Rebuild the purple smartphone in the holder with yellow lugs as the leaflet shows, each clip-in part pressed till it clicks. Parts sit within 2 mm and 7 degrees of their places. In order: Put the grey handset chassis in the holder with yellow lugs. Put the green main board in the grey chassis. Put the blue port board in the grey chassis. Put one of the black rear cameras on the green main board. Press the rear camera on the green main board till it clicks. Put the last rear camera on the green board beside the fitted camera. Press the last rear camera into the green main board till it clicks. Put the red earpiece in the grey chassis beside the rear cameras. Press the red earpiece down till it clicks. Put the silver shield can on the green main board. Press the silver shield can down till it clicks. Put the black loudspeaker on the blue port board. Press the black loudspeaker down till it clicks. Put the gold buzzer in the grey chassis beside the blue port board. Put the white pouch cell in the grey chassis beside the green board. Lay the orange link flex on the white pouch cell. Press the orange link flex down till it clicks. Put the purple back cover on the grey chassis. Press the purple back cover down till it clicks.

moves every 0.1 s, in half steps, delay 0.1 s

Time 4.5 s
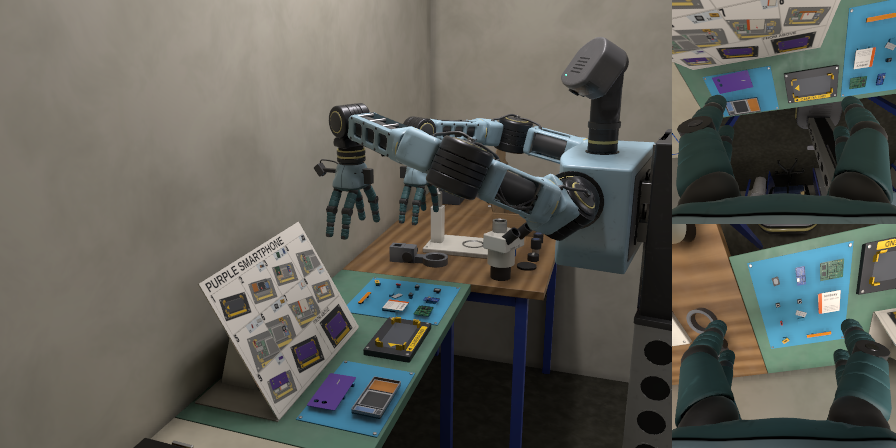C516 R547616661500600500446500416112t519434631i519566631m481566631r481434631e616571692 L501597579500600500554500584112t519566631i519434631m481434631r481566631e547555519

R504498501 L504498501
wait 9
B502504503
B506514510
B512528518
R494502492 B517541526
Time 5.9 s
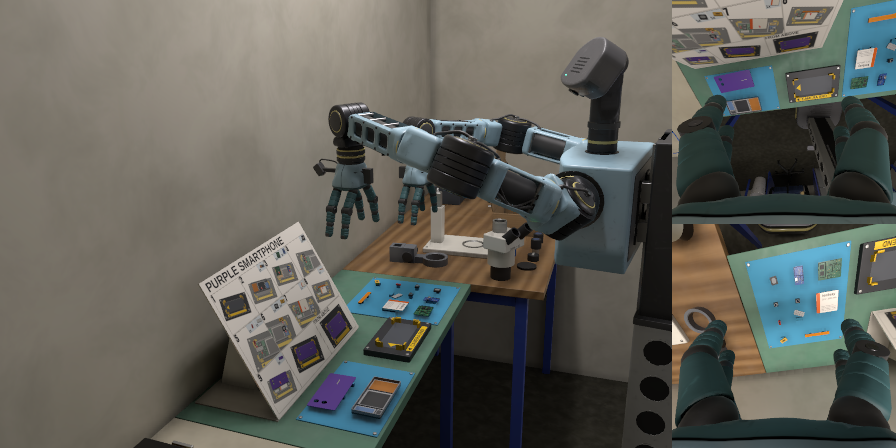C516 R545616659500600500447500415112t519434631i519566631m481566631r481434631e613571690 L500596577500600500553500585112t519566631i519434631m481434631r481566631e546555516

B521550532
B522553535
L503498497 B521551533
B519545529
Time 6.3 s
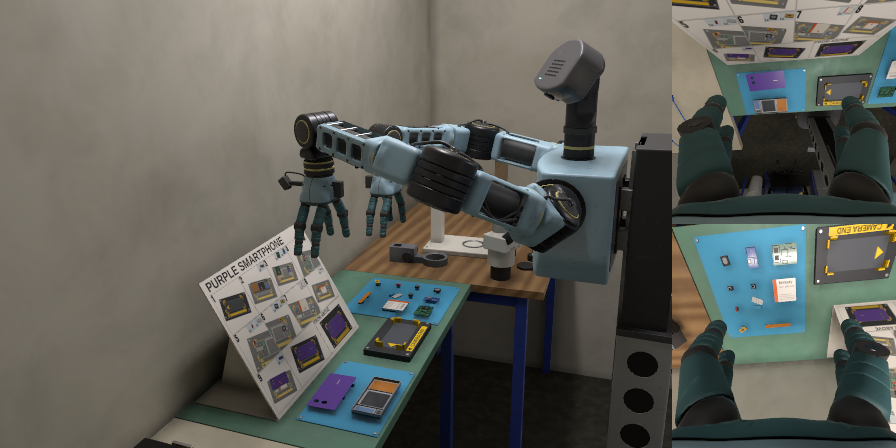C516 R520616636501600500454500411112t519434631i519566631m481566631r481434631e586572674 L482597550501600500546500589112t519566631i519434631m481434631r481566631e535555495

B515536523
B510523515
B504509506
hold
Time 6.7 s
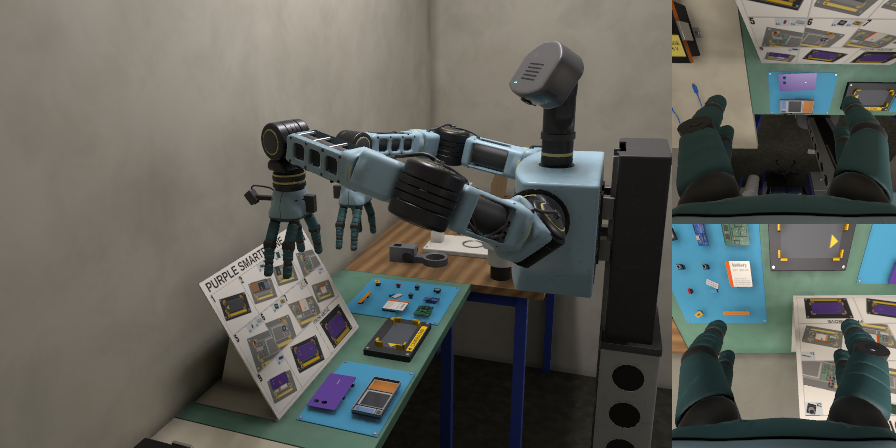C516 R502616616500600501461501408112t519434631i519566631m481566631r481434631e567571660 L472597528500600501539499592112t519566631i519434631m481434631r481566631e528555477

hold
hold
hold
hold
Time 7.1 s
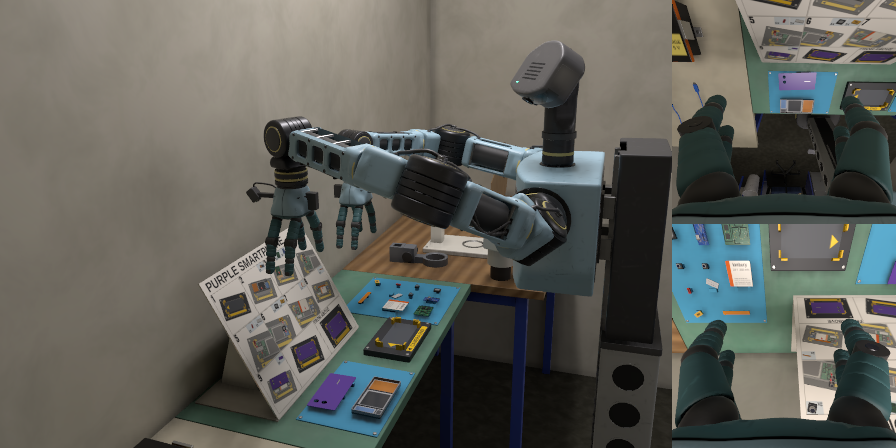C516 R504616618500600500461500408112t519434631i519566631m481566631r481434631e566571659 L473596530500600500539500592112t519566631i519434631m481434631r481566631e528555477

hold
hold
hold
hold
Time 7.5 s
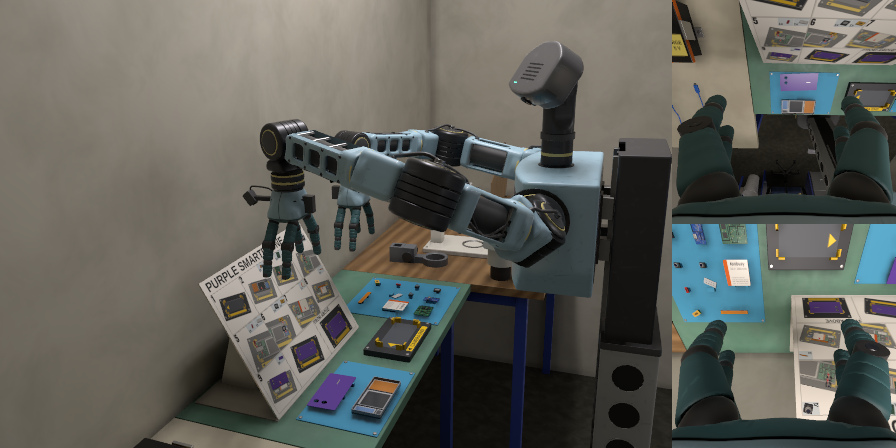C516 R503616617500600500461500408112t519434631i519566631m481566631r481434631e566571659 L472597528500600500539500592112t519566631i519434631m481434631r481566631e527555477

hold
hold
R502500500
R496504499499500504500
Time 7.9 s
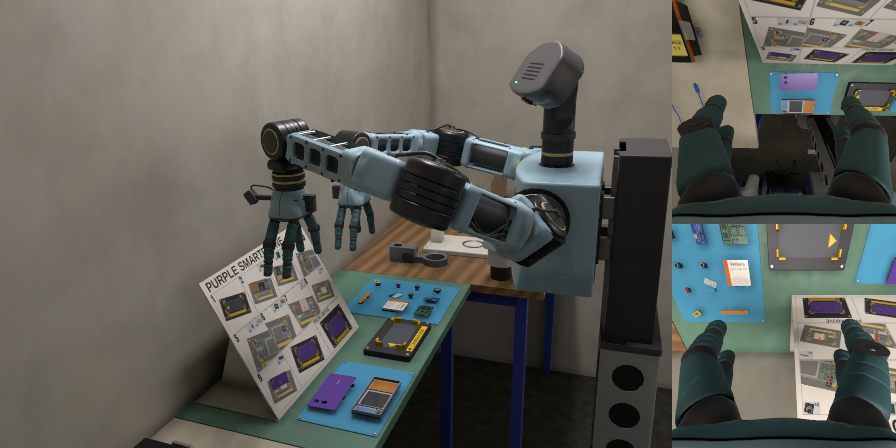C516 R503616617500600500461500408112t519434631i519566631m481566631r481434631e566571659 L472597528500600500539500592112t519566631i519434631m481434631r481566631e527555477

R487512495499500512500
R474524489497498520500
R461532482497496528500e501514504
R451540473495494536500e501512504
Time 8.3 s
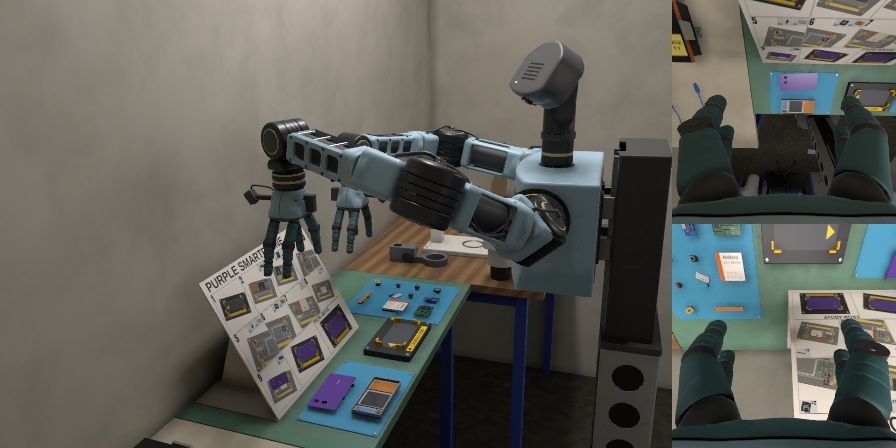C516 R500618616495600500461498408112t519434631i519566631m481566631r481434631e566572659 L472597529500600500539500592112t519566631i519434631m481434631r481566631e527555477

R443544463491490543500e502514507
R438546451487484550500e502524509
R438544437481478557500e503528511
R442538419476472562500e503532511
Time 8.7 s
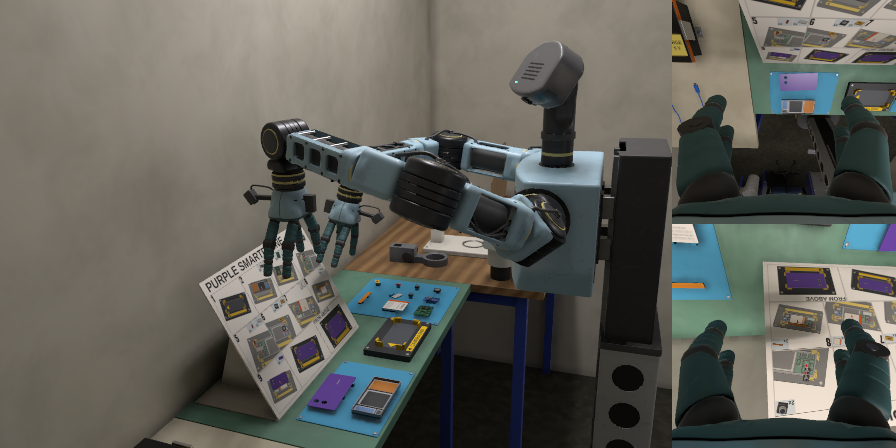C516 R490626610472596494468485406112t519434631i519566631m481566631r481434631e566575660 L472597528500600500539500592112t519566631i519434631m481434631r481566631e527555477

R450520407468470568500e508532517
R453486403458474576500e510534519
R463448404445474579500e514532524
R475408419440464582500r500508504e524526535
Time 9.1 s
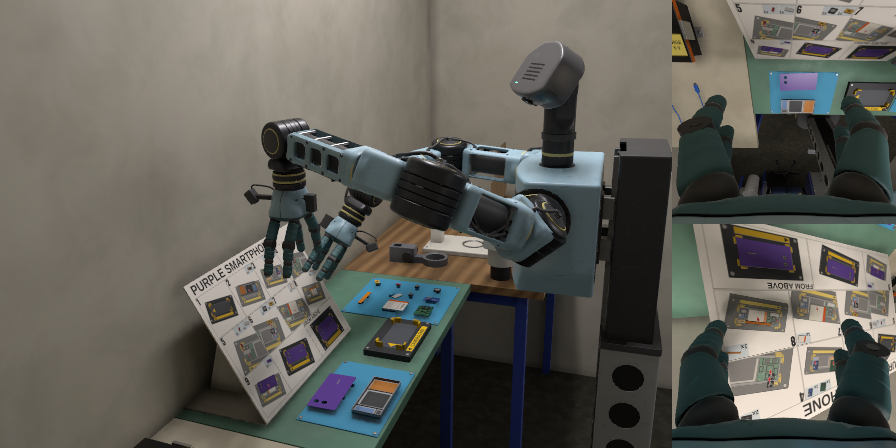C516 R479629595440575474493462408112t519434631i519566631m481566631r481427628e567580662 L472596529500600500539500592112t519566631i519434631m481434631r481566631e527555477

R501370449450450584500r500509504e536514546
R535352478468440585500r500508503e548498556
R576366495486430579500r500504501e555496559
R613404502505420569500r500499500e560490557
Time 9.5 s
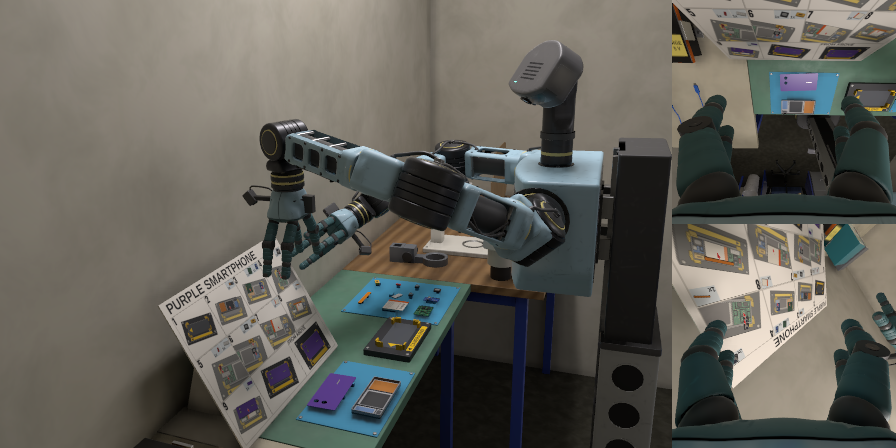C516 R476608583425528440538444426112t519434631i519566631m481566631r481435632e572582669 L472597528500600500539500592112t519566631i519434631m481434631r481566631e527555477

R640458509525414554500r500498499e561498553
R653512525542416538500r500498499e564496549
R654560550561422522500e567496546
R647598581575432507500e562498539
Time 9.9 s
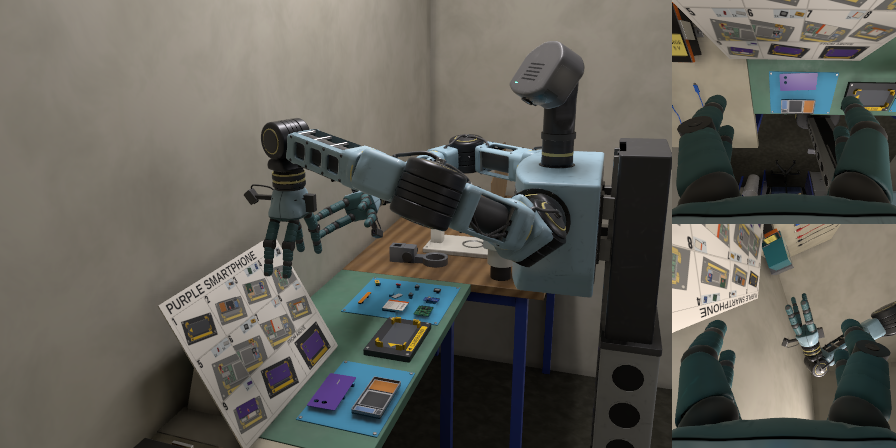C516 R498597583455514412583472453112t519434631i519566631m481566631r481435631e583580679 L472597529500600500539500592112t519566631i519434631m481434631r481566631e527555477

R632620612588444496500e563496535
R612628642596460487500e560498530
R592622664600474482500e556498525
R576606678598490480500e551496519
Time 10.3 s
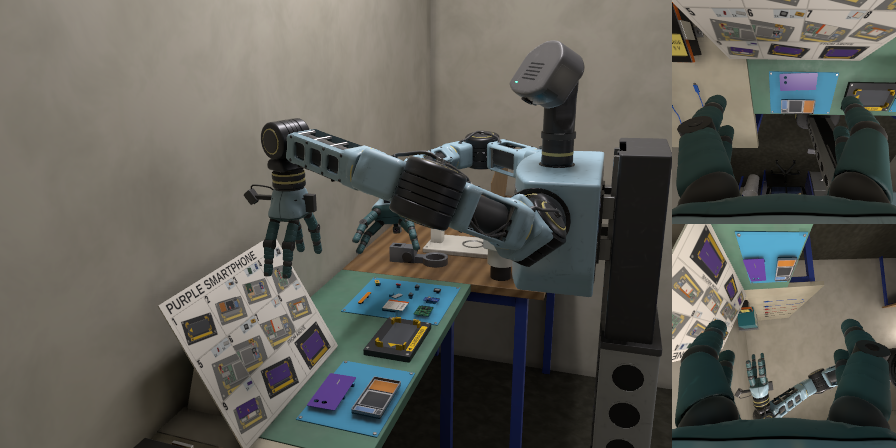C516 R522617600485555418597490476112t519434631i519566631m481566631r481434631e595580686 L472597529500600500539500592112t519566631i519434631m481434631r481566631e527555477

R563584683594500479500e547492516
R553560679587510481500e542496513
R545538664580514485500e533496508
R539522644569516489500e531500508
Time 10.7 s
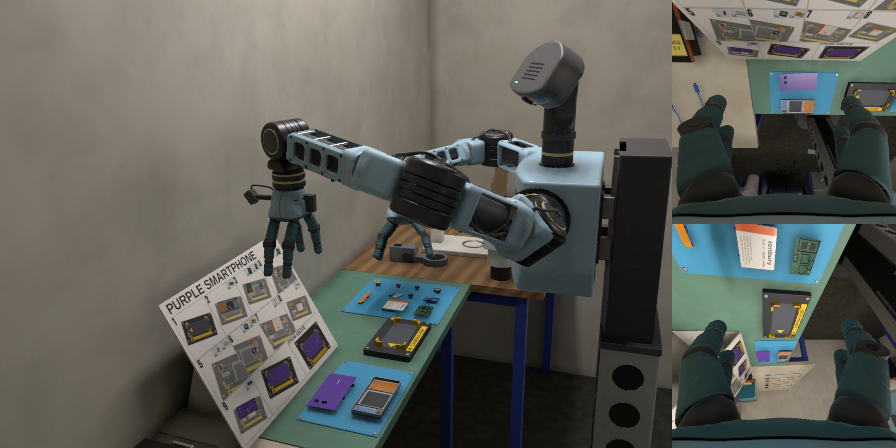C516 R534634632496591458596492474112t519434631i519566631m481566631r481434631e605580689 L472597529500600500539500592112t519566631i519434631m481434631r481566631e527555477

R533510620556516490500e523500506
R526502591543514492500
R517498562530512495500
R510498534
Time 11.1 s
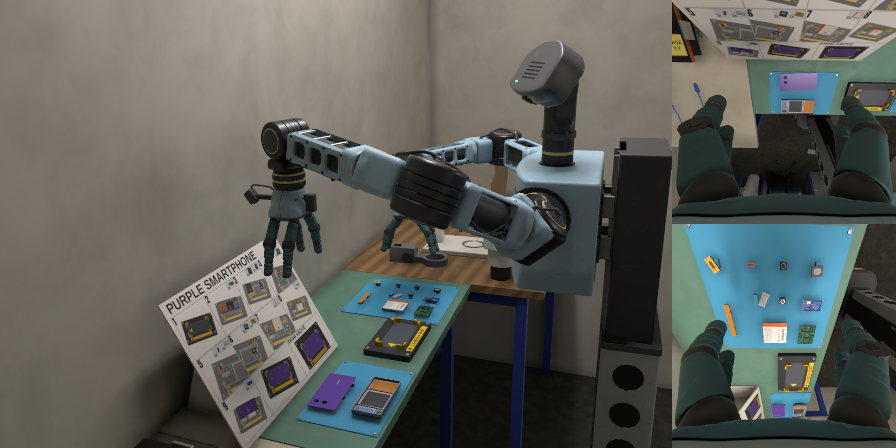C516 R540637655499600492593498463112t519434631i519566631m481566631r481434631e610580691 L472597529500600500539500592112t519566631i519434631m481434631r481566631e527555477

R505498514508502500500
hold
hold
hold
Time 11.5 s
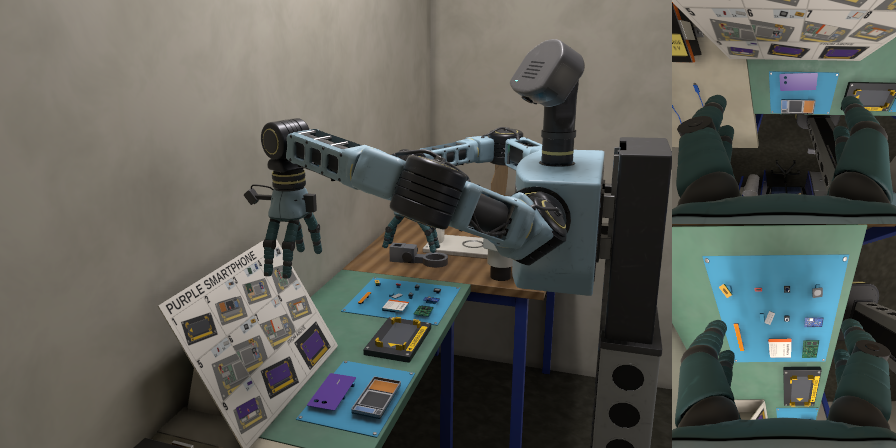C516 R541637660500600500592500460112t519434631i519566631m481566631r481434631e611579691 L472597529500600500539500592112t519566631i519434631m481434631r481566631e527555477

hold
hold
R504498499
hold
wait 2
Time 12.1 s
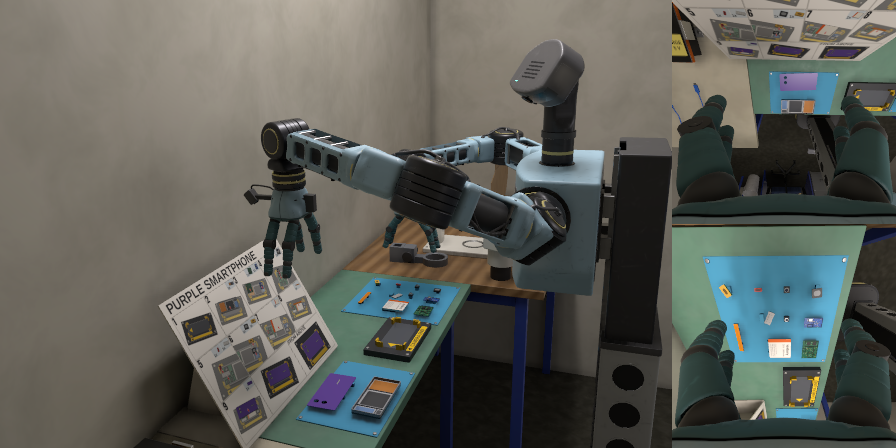C516 R541637659500600500592500460112t519434631i519566631m481566631r481434631e611579691 L472597529500600500539500592112t519566631i519434631m481434631r481566631e527555477

L504500499500498500500t500499500i500501500m500501500r500499500
L511512499500490500500t500488500i500512500m500512500r500488500
L521530499500478500500
L537560499500456500500t500489500i500511500m500511500r500489500e507534471
L554586499500438500500t500489500i500511500m500511500r500489500e510552459
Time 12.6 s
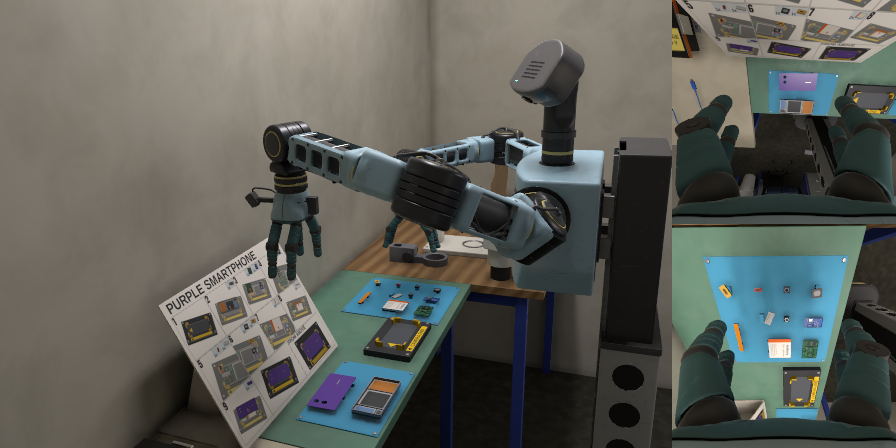C516 R541637660500600500592500460112t519434631i519566631m481566631r481434631e611579691 L473599529500600500534500594099t519557631i519442632m481442632r481558632e528556476

L566608498500422500500t500489500i500511500m500511500r500489500e512568453
L573618496500412500500t500491500i500511500m500511500r500489500e516570453
L577624497500408500500t500489500i500518500m500518500r500482500e520572454
L579626498502406500500t500498500i500503500m500503500r500497500
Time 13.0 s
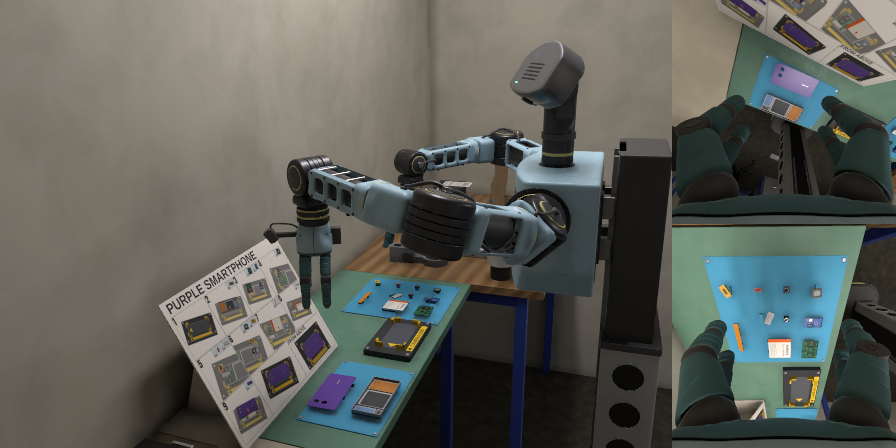C516 R541637659500600500592500460112t519434631i519566631m481566631r481434631e611580691 L483616529500600500492500600074t519544631i519454631m481454631r481546631e530566468

L579626498502406500500t500486498i500520497m500520497r500480497
L577626497502406499500t500502499i500496499m500496499r500504499
L575622498500410498500t500504500
L568616499500416498500e510540486
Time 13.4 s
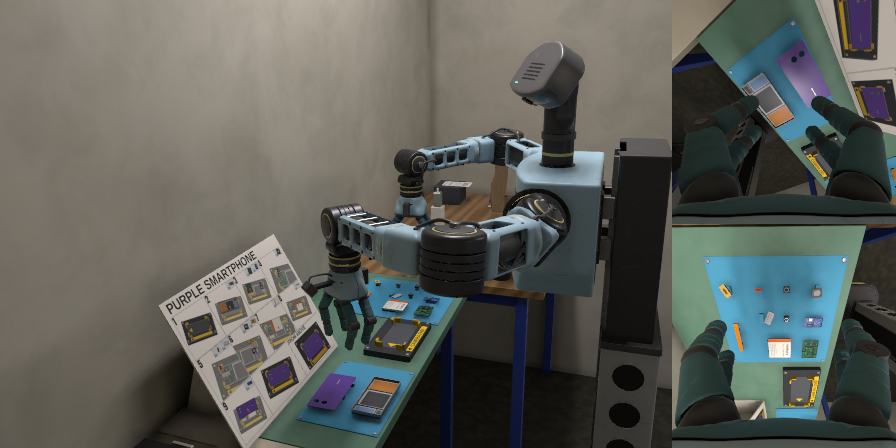C516 R541636659500600500592500460112t519434631i519566631m481566631r481434631e611580691 L497639528499600500439500580050t519534630i519468631m481468631r481532631e534577461

L556602498500432500500e504534491
L544586499500450500500e501528496
L527562499500470500500
L515542500500484500500
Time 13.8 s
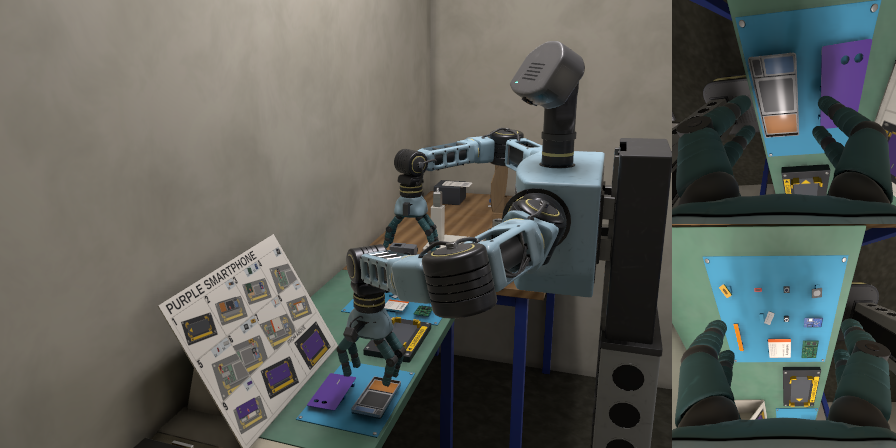C516 R541636659500600500592500460112t519434631i519566631m481566631r481434631e611580691 L507658528500600500411500546067t519542631i519459631m481459631r481541631e536583460

L506522500
hold
hold
hold
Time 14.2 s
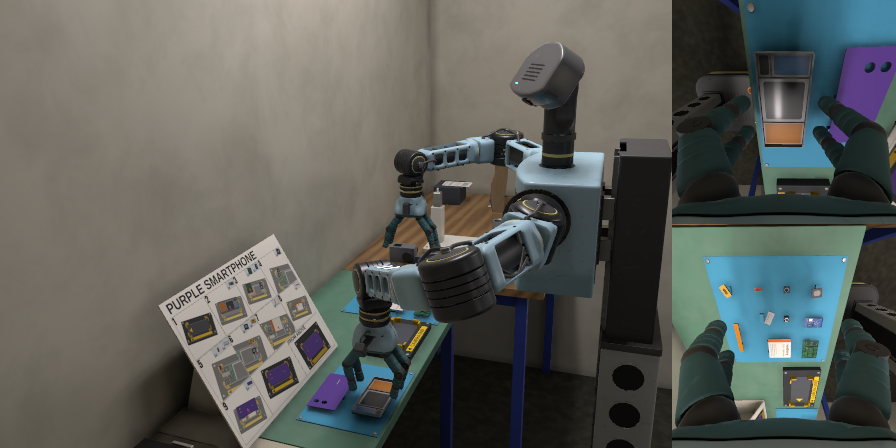C516 R541637660500600500592500460112t519434631i519566631m481566631r481434631e611580691 L509664528500600500408500540067t519542631i519459631m481459631r481541631e535584460

hold
hold
L502498500
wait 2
L502510500502500500500
L502520499
L502526499
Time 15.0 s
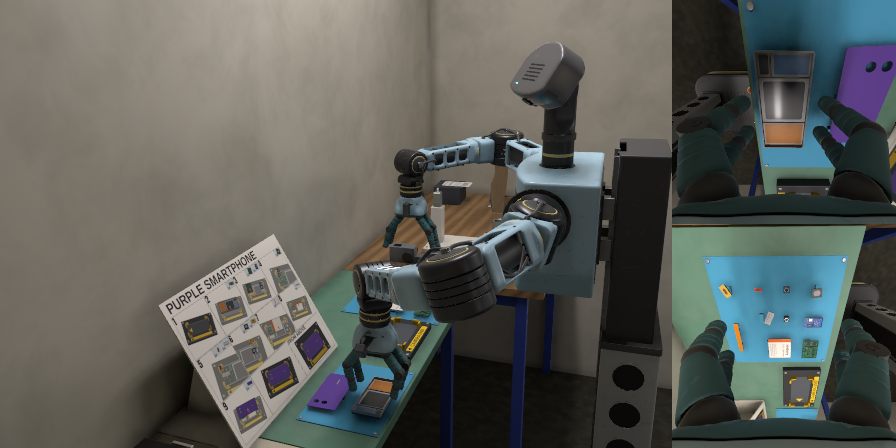C516 R541637659500600500592500460112t519434631i519566631m481566631r481434631e611580691 L509664528500600500408500540067t519542631i519459631m481459631r481541631e535584460

L502522499
L502514500
hold
hold
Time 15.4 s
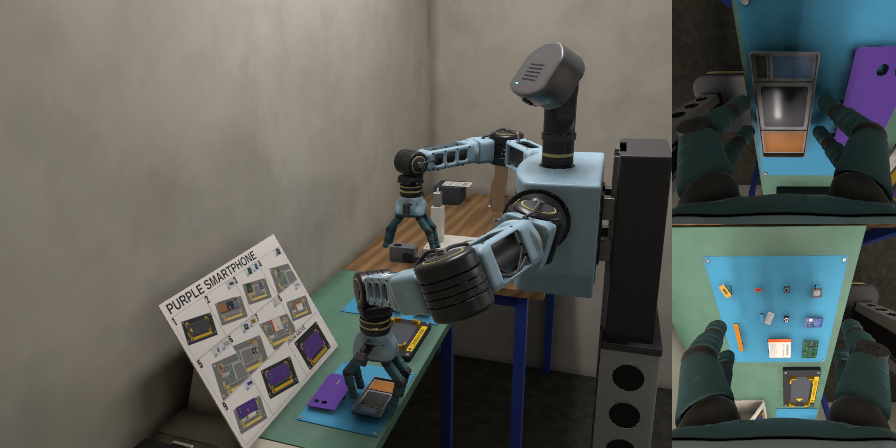C516 R541637659500600500592500460112t519434631i519566631m481566631r481434631e611580691 L509668528500600500408500540067t519542631i519459631m481459631r481541631e534585461

Lt500495500i500506500m500506500r500494500
hold
Lt500495500
Lt500495500i500505500m500505500r500495500
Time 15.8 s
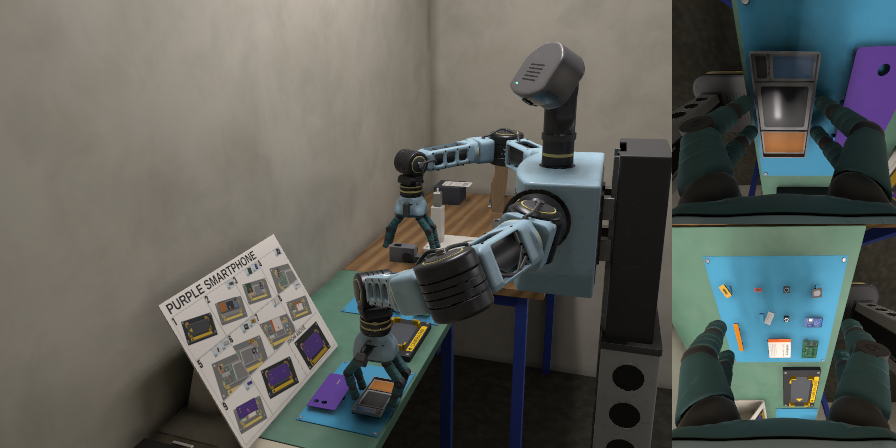C516 R541637659500600500592500460112t519434631i519566631m481566631r481434631e611580691 L509668528500600500408500540059t519538631i519463631m481463631r481537631e534585461

Lt500495500i500505500m500505500r500499500
Lt500499500i500502500m500502500r500498500
Lt500496499i500508499m500507499r500492499
Lt500492499i500513499m500513499r500486499
Lt500491498i500515498m500514498r500485498
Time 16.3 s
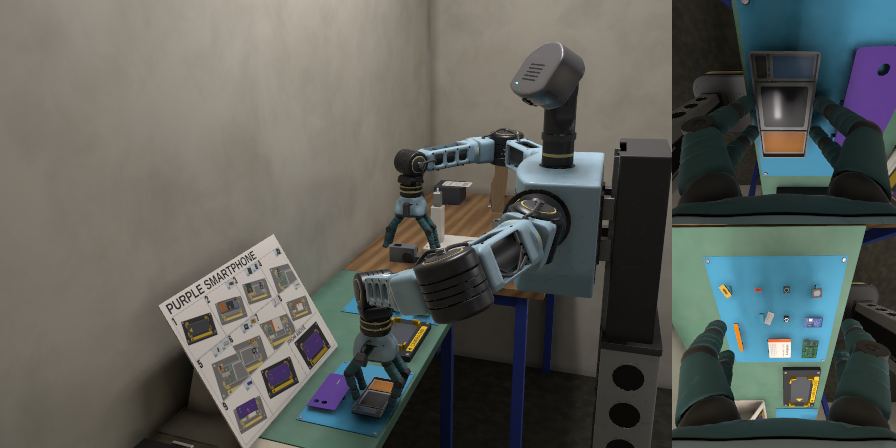C516 R541637659500600500592500460112t519434631i519566631m481566631r481434631e611580691 L509668528500600500408500540056t519536631i519464631m481464631r481536631e534585461

Li500514498m500514498
Lt500492499
hold
hold
Rt500512500i500488500m500488500r500512500 L501486502500506500500
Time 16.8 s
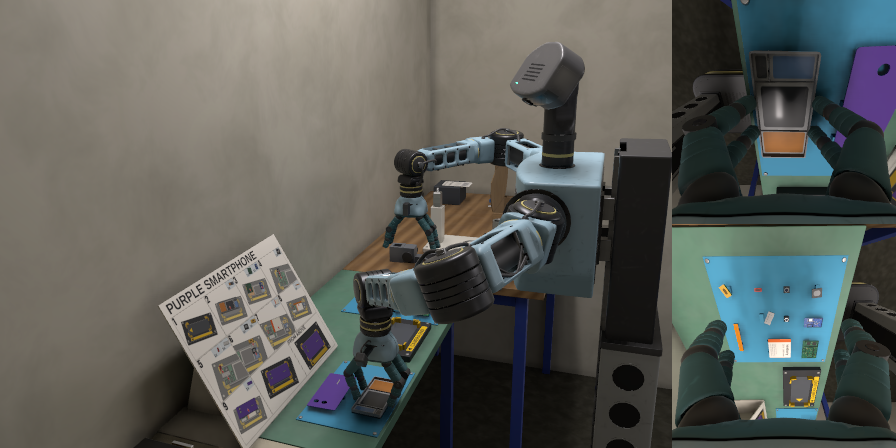C516 R541637659500600500592500460112t519434631i519566631m481566631r481434631e611580691 L509668528500600500408500540054t519535631i519465631m481465631r481535631e534585461

L503474511500516500500
Rt500511500i500489500m500489500r500512500 L508468527500538500500
Rt500510499i500490499m500490499r500511499 L514472543500558500500
Rt500511498i500489499m500489499r500511498 L517478556500578500500
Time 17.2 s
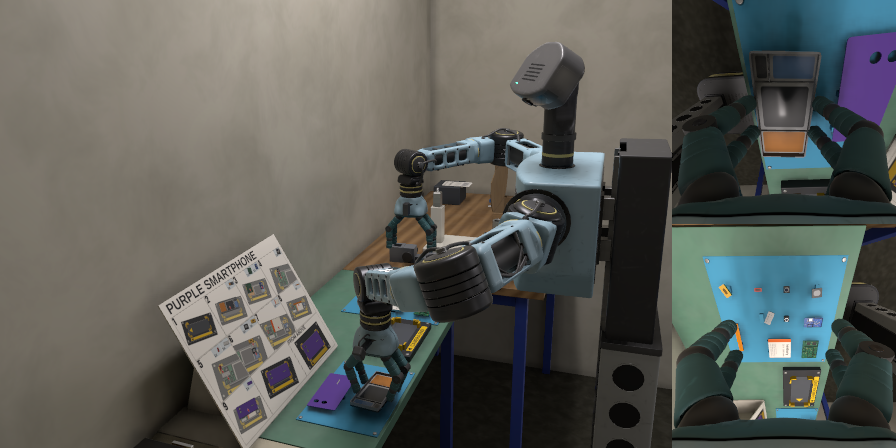C516 R541636659500600500592500460093t519446631i519555632m481555632r481445631e611580691 L509665530500600501413500548054t519535631i519465631m481465631r481535631e534584462

Rt500511493i500489495m500489495r500512493 L519484565500590500500
Rt500515485i500488488m500488488r500514486 L520488569500596500500
Rt500516483i500483482m500483482r500517483 L521490569500598500500
Rt500513487i500486485m500486485r500513486 L521492569502598500500
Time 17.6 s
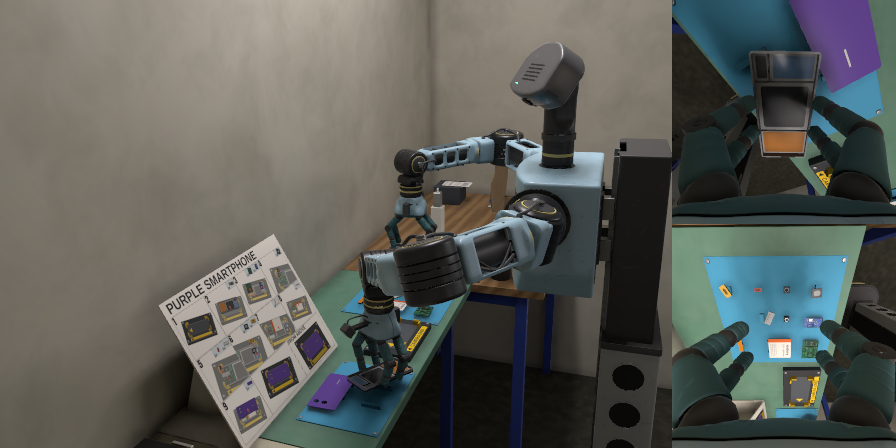C516 R541637660500600500592500460065t519461624i519542627m481542627r481460625e611580691 L512662541500600500447500585054t519535631i519465631m481465631r481535631e525582469

Rt500505494i500489488m500489488r500509490 L520494569502598500500e456484567
Rt500503497i500496495m500496495r500503496 L520494569502598500500e459482570
Ri500497497m500497497r500502497 L520494569502598500500
Rt500503499i500497499m500497499r500504499 L520494569502598500500
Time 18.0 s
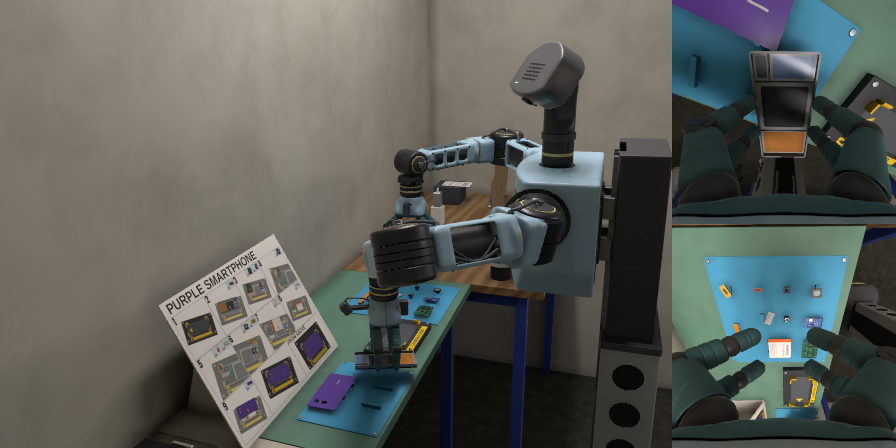C516 R541636660500600500592500460038t519473612i519527611m481527611r481473611e611580691 L515661553500600500505500600054t519535631i519465631m481465631r481535631e517579481

Rt500507496i500489495m500489495r500512495 L522494568502598500500
Rt500502498i500496498m500496498r500504498 L522494568502598500500
Rt500498500i500502500m500502500r500497500 L522492568502598500500e479492573
L520492569500598500500e482490578
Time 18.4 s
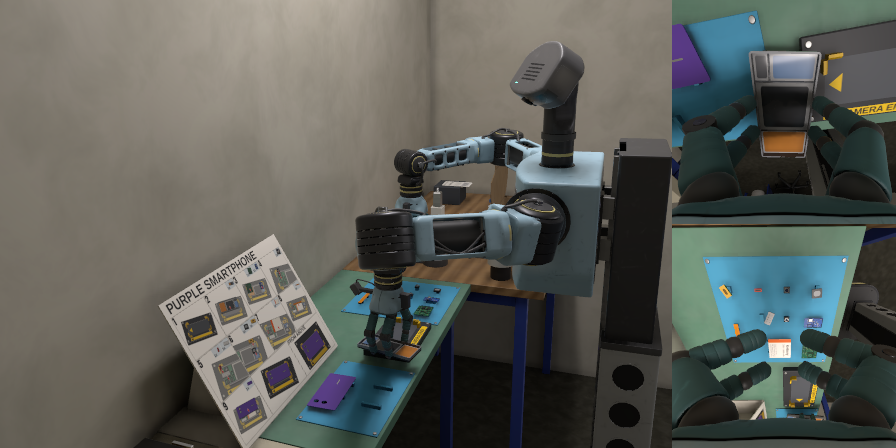C516 R541637660500600500592500460026t519478609i519520608m481520608r481481608e611580691 L518660565500600500560500580054t519535631i519465631m481465631r481535631e512578494

L520494569500598500500
Rr500498501 L520494569502598500500
L520496567502596500500
L519498565502592500500
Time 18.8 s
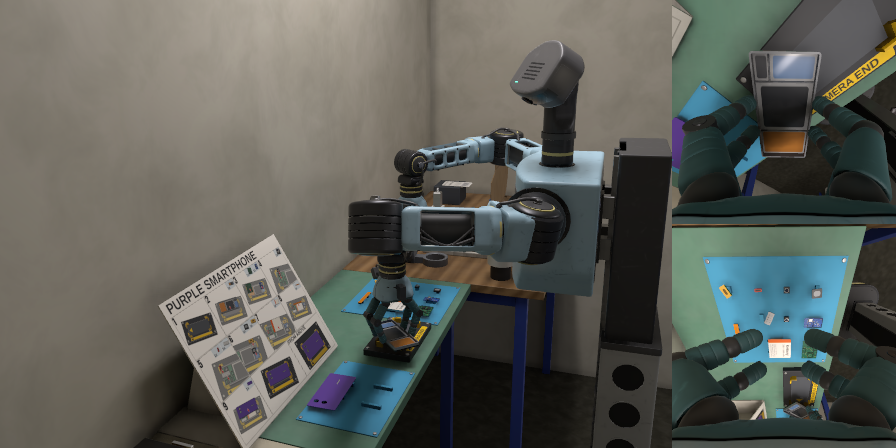C516 R541637660500600500592500460035t519474610i519525610m481525610r481475610e611580691 L522659578500600500595500532054t519535631i519465631m481465631r481535631e509577507

L518502560502588500500
L516508552502576500500
L512512540502562500500
L510518525502540500500
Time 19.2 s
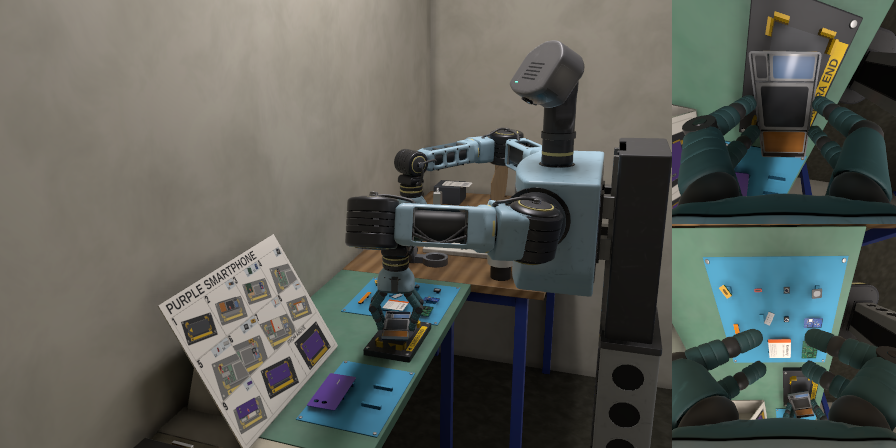C516 R541637660500600500592500460035t519474610i519525610m481525610r481474610e611580691 L524659589500600500598500479054t519535631i519465631m481465631r481535631e509578518

L505518514502524500500
L503514505
hold
hold
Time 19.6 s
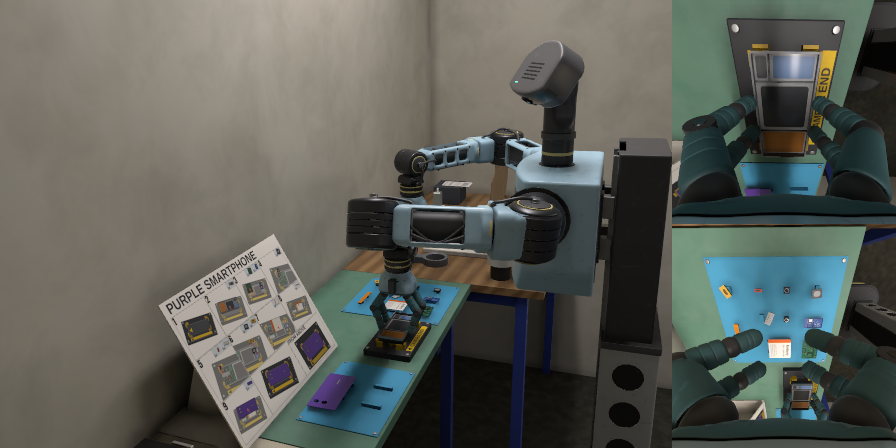C516 R541637660500600500592500460035t519474610i519525610m481525610r481474610e611580691 L525663593500600500592500460054t519535631i519465631m481465631r481535631e509580523

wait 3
R501498496 L501498496
hold
hold
R501498496
hold
hold
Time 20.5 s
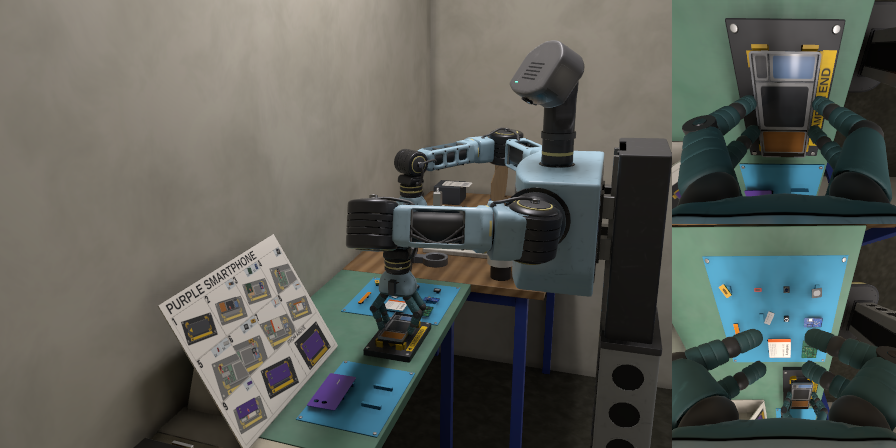C516 R541636659500600500592500460035t519474610i519525610m481525610r481474610e611580691 L525663593500600501592500460054t519535631i519465631m481465631r481535631e509581522

L501508496498500501500
L501518496496500501500
L501522496e503504519
L500518498498500501500e502504515
L500512498
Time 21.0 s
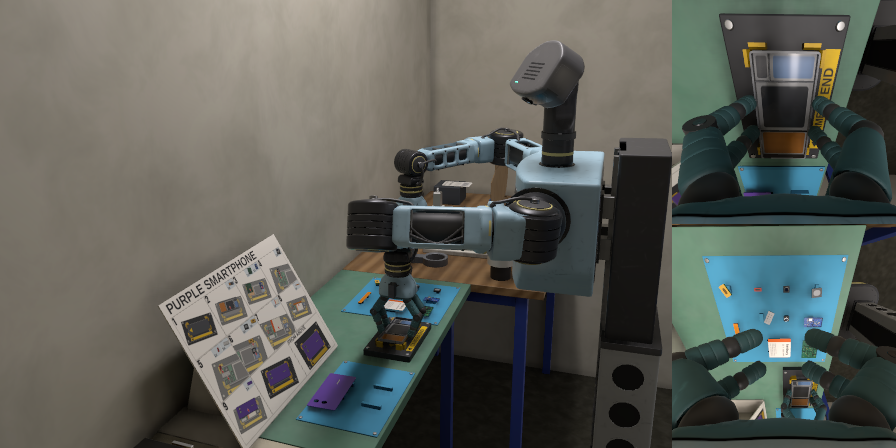C516 R541636659500600500592500460035t519474610i519525610m481525610r481474610e611580691 L525665592500600499592500460054t519535631i519465631m481465631r481535631e509581524

Lt500494500i500510499m500510499r500490499
Lt500498500i500504500m500504500r500496500
Lt500501500i500499500m500499500r500501500
Lt500503500i500497500m500497500r500503500
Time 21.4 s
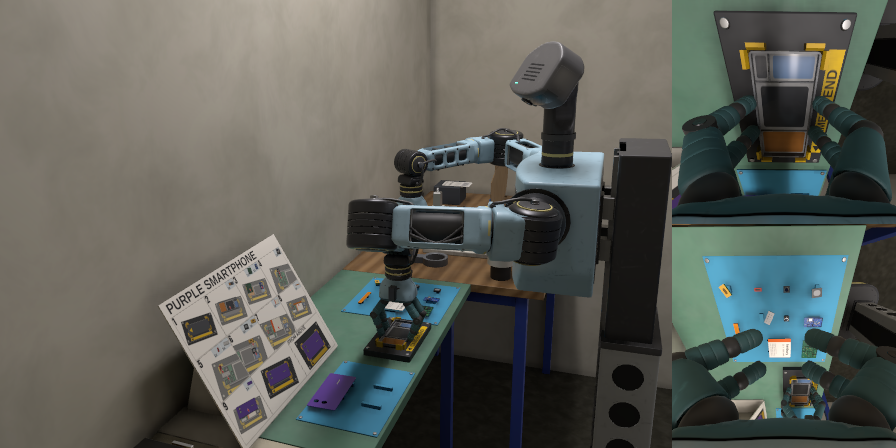C516 R541636659500600500592500460035t519474610i519525610m481525610r481474610e611580691 L525667592499600498592500460056t519536631i519464631m481464631r481536631e509582525

Lt500504500i500496500m500496500r500504500
hold
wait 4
R503508486 L501484496
R505520472 L496470491
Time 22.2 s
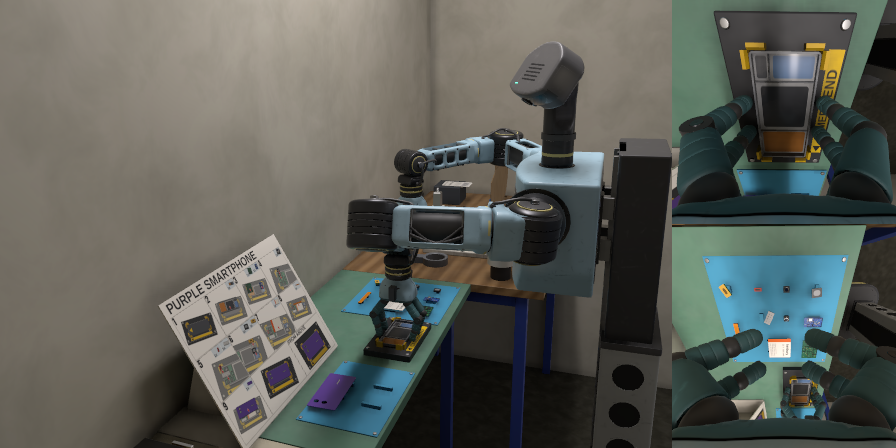C516 R541636659500600500592500460035t519474610i519525610m481525610r481474610e611580691 L525667592499600498592500460063t519540631i519461631m481460631r481540631e509582525

R507542448 L482458466
R508558428 L464460437500498500500
R511574408 L445470408
R512582398500502500500e440522483 L434482388500498500500
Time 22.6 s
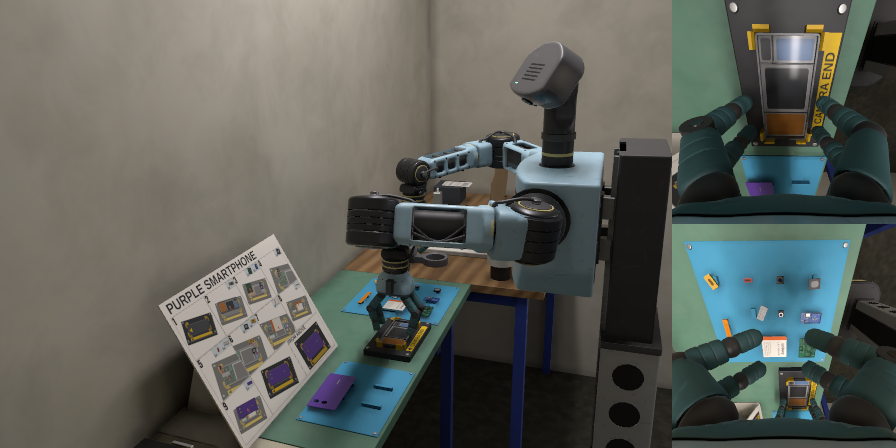C516 R542643652500600500592500460035t519474610i519525610m481525610r481474610e608582690 L523661588499600499592501460064t519540631i519461631m481460631r481540631e509578518

R514586398 L430488379500498498500
R514584406 L428492376
R513576425500500500500 L428494376500498500500
R510566445 L428494376500496500500
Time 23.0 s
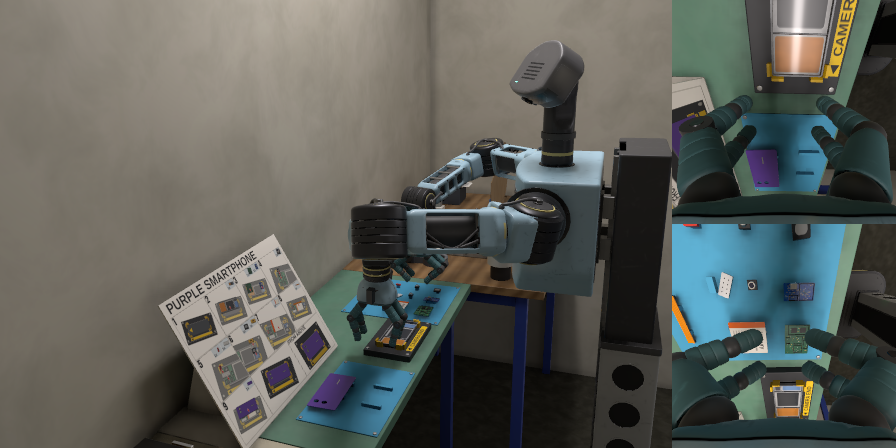C516 R544658635500600500591500459035t519474610i519525610m481525610r481474610e597586687 L511658568500600500592500461064t519540631i519461631m481460631r481540631e511577496

R506550467 L428494378e548504401
R504534483 L428494378
R501518494 L431494383498498500500
R502508499 L435494391
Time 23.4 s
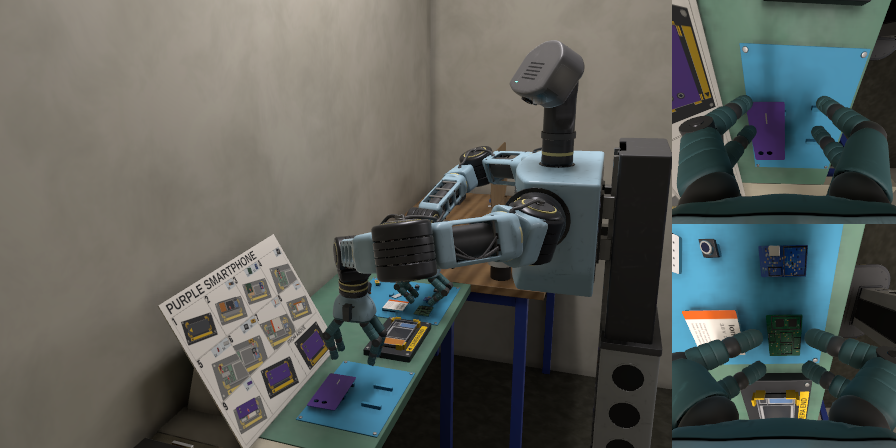C516 R545668628501600501591500459035t519474610i519525610m481525610r481474610e592591684 L498657547500600501593500463064t519540631i519461631m481460631r481540631e520578477

L446496406
L455496425500498502500
L468496446
L478496464
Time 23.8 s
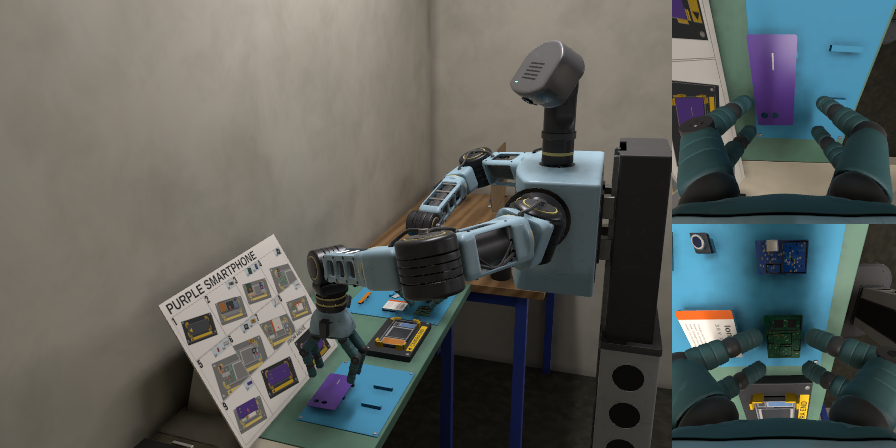C516 R545669627500600500591500459035t519474610i519525610m481525610r481474610e592592684 L488657530500600501593500464064t519540631i519460631m481460631r481540631e527580467

hold
L496498493
hold
hold
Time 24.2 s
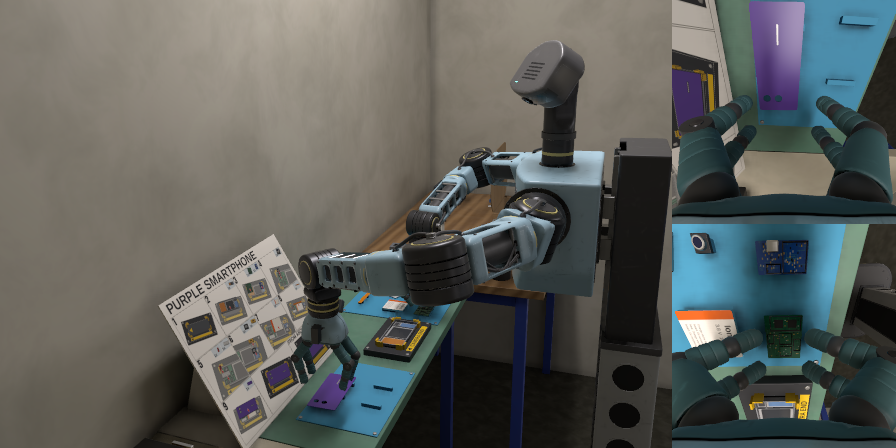C516 R545669627500600500591500459035t519474610i519525610m481525610r481474610e592592684 L485656525500600501593500464064t519540631i519460631m481460631r481540631e529581466

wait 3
R501500502 L503498503
hold
L503498503
hold
